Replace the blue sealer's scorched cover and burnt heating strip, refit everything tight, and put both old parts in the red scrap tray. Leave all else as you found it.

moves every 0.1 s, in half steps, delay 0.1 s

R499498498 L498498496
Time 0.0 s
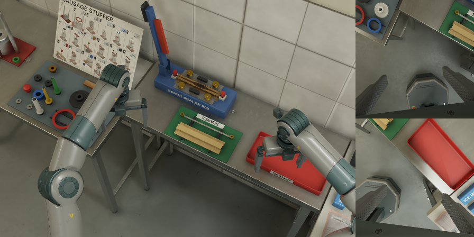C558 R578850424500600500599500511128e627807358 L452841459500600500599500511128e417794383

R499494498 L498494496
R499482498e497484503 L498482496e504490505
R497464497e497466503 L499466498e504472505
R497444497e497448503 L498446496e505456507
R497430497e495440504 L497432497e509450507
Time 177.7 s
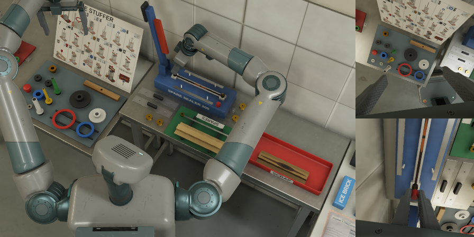C558 R493880549470594517451500413017e574817477 L398815541500600500600500501128e366769465

hold
hold
hold
hold
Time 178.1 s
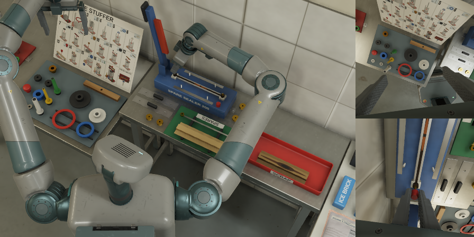C558 R493880550470594517451500413017e573816478 L398815541500600500600500501128e366769465

hold
R491492484
R483488470
R474500455
R469520448
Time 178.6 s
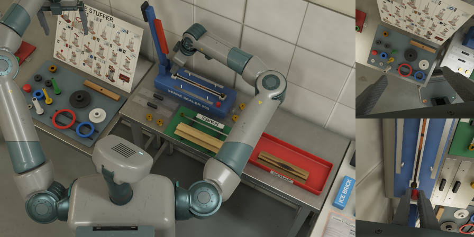C558 R491879547470594517451500413017e574815477 L398815542500600500600500501128e366769465

R473540457e501510502
R481548471
R492544486
R497538493
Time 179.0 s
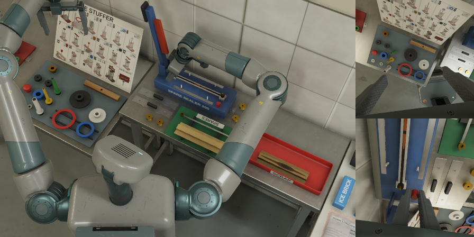C558 R487885541470594517451500413017e575817477 L398815541500600500600500501128e366769465

R498526496
R498518496
hold
R499504498500500500510
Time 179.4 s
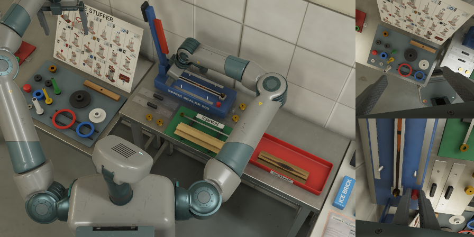C558 R487890541470594517451500413017e575819477 L398815542500600500600500501128e366769465

R499500498500500500509
hold
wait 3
R499494498
R499488498
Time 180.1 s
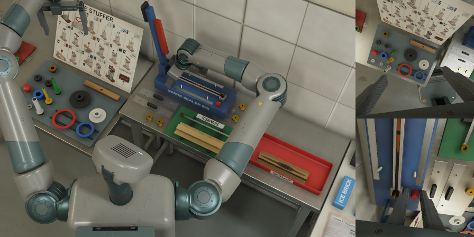C558 R487890541470594517451500413026e575819477 L398815541500600500600500501128e366769465

R499478498
R503468497
R514450492498500496500
R533436486496500491500
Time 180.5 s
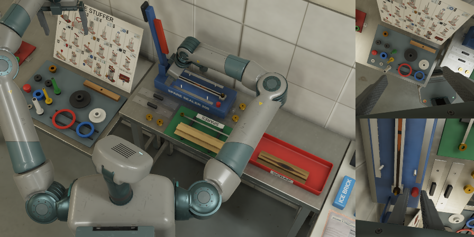C558 R488886540470594517451500413026e575817477 L398815542500600500600500501128e366769465

R568430475492500486500
R600436464490500482500e531458465
R626452455487500479500
R641468449487500479500
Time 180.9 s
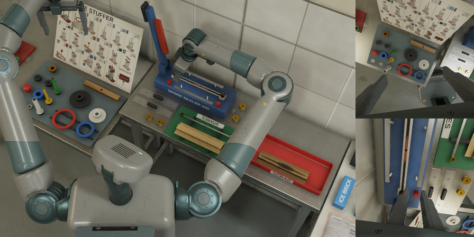C558 R501876536479597512451500413026e580811471 L398815541500600500600500501128e366769465

R647486446487500479500
R647500446486500478500
R642516446488500477500e554506449
R635530449489500479500e548510454
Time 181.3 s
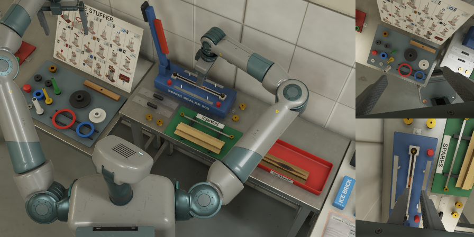C558 R525875528490599506451500413026e590810462 L398815541500600500600500501128e366769465

R608544458490500481500
R579552471491500484500
R545552483
R520544491
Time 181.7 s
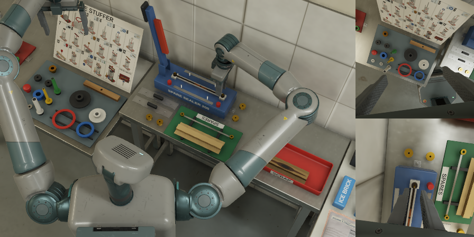C558 R540883522499600501451500413026e596813457 L398815541500600500600500501128e367769465

R505532496
R498522496
R498514496
R499508498
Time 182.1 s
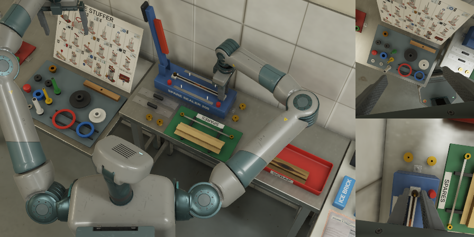C558 R541887522500600500451500413026e596815457 L398815541500600500600500501128e367769465

hold
hold
hold
R497496499500500500474
hold
